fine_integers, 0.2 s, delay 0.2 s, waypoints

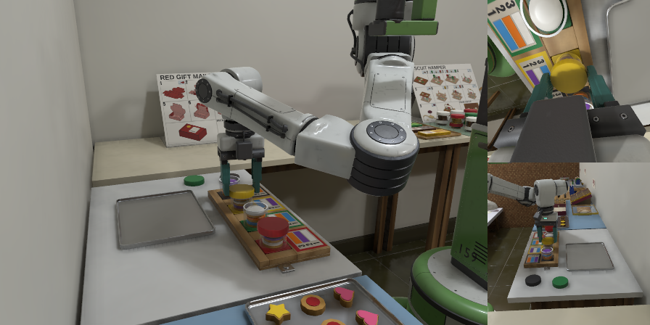R 660 21 68, 0 0 -100, 100 1 0, 57. Base. Camera 811 800 372, -19 -94 -30, -98 20 -1
66046,2104,6785,-22086,-22337,68,5749,0,0,0

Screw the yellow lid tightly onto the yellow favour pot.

66061,2111,6852,-23296,-21069,69,5474,40,-35,0
